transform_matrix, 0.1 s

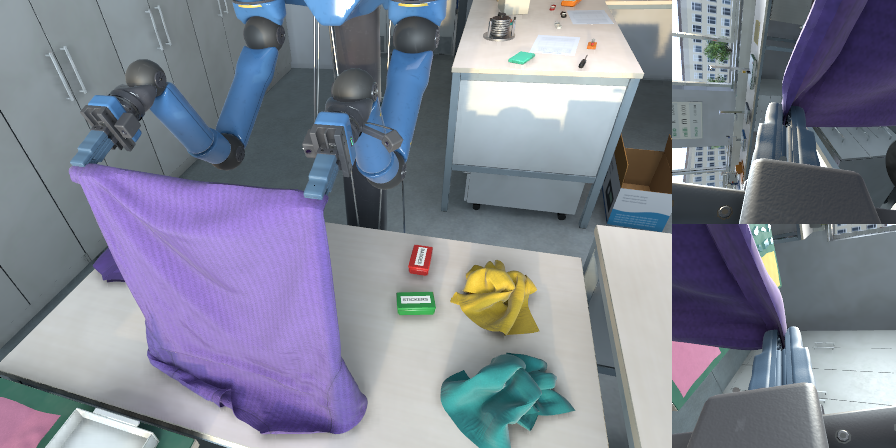R 765 -240 1347, 95 0 -30, 30 0 95, 4. L 765 197 1345, 95 1 -30, -30 -1 -95, 4. Base. Camera 1247 421 1713, -72 -30 -63, -32 95 -8
right matrix: -0.003 0.301 0.953 0.765 1.000 0.002 0.003 -0.240 -0.001 0.953 -0.301 1.347; gripper: 0.004
left matrix: 0.008 -0.301 0.954 0.765 -1.000 -0.006 0.006 0.197 0.004 -0.954 -0.301 1.345; gripper: 0.004
base: 0.000 0.000 0.000

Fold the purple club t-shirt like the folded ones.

right matrix: -0.003 0.273 0.962 0.778 1.000 0.002 0.003 -0.240 -0.001 0.962 -0.273 1.361; gripper: 0.006
left matrix: 0.008 -0.276 0.961 0.777 -1.000 -0.006 0.006 0.197 0.004 -0.961 -0.276 1.360; gripper: 0.006
